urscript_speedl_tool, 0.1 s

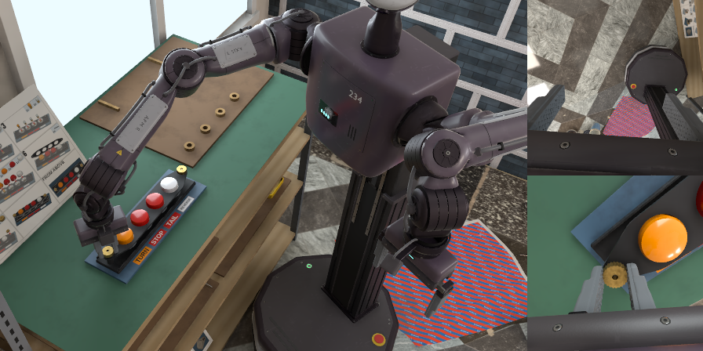R -319 1175 818, 0 100 0, 88 0 47, 25. L 284 839 531, 0 100 0, -61 0 79, 110. Base. Camera 1247, 4 74 68, 100 -5 0

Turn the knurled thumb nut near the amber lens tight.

speedl(in_tool([0.001, -0.001, 0.003, 0.01, 0.00, 1.44]), a=5) # right
rq_move(208) # right
speedl(in_tool([0.000, 0.000, 0.000, 0.00, 0.00, 0.00]), a=5) # left
rq_move(0) # left
set_base([0.000, 0.000, 0.00])
